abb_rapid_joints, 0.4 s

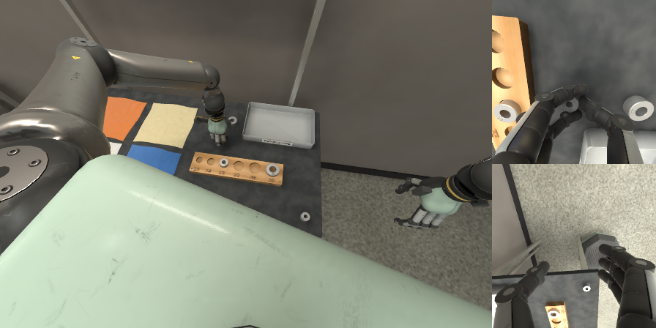R joints 115 67 -129 121 -72 0 -53, 416 -361 193, -1 0 -100, -97 -24 1, 77, tips 0 -48 145, 23 46 147, 0 47 147, -23 46 147. L joints 77 49 -106 91 -64 -9 -36, 504 314 43, 0 0 -100, 97 23 0, 21, tips 0 15 142, 23 10 140, 0 -24 148, -23 8 140. Torso joints 880. Base. Camera 113 24 735, 41 17 -90, 39 -92 0
T_ROB_R: MoveAbsJ [114.8,67.4,-128.7,121.0,-71.9,0.4,-53.4], vmax, fine, tool0;
T_ROB_R: g_MoveTo 76.8;
T_ROB_R: Set_thumb [0.0,-47.9,144.7];
T_ROB_R: Set_index [23.0,46.4,146.8];
T_ROB_R: Set_middle [0.0,46.6,146.5];
T_ROB_R: Set_ring [-23.0,45.9,146.6];
T_ROB_L: MoveAbsJ [76.6,49.4,-105.6,91.2,-64.4,-9.5,-35.6], vmax, fine, tool0;
T_ROB_L: g_MoveTo 21.4;
T_ROB_L: Set_thumb [0.0,15.1,141.9];
T_ROB_L: Set_index [23.0,9.9,139.9];
T_ROB_L: Set_middle [0.0,-24.0,147.7];
T_ROB_L: Set_ring [-23.0,7.9,140.4];
Set_torso [879.7];
Set_base [0.0,0.0,0.0];

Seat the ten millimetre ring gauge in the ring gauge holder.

T_ROB_R: g_MoveTo 76.7;
T_ROB_R: Set_thumb [0.0,-47.5,144.8];
T_ROB_R: Set_index [23.0,46.9,146.9];
T_ROB_R: Set_middle [0.0,46.2,146.5];
T_ROB_R: Set_ring [-23.0,46.3,146.6];
T_ROB_L: MoveAbsJ [77.0,49.6,-105.4,91.5,-64.8,-9.3,-35.5], vmax, fine, tool0;
T_ROB_L: g_MoveTo 6.4;
T_ROB_L: Set_thumb [0.0,1.0,136.8];
T_ROB_L: Set_index [23.0,9.8,139.8];
T_ROB_L: Set_middle [0.0,2.4,138.2];
T_ROB_L: Set_ring [-23.0,7.5,140.1];
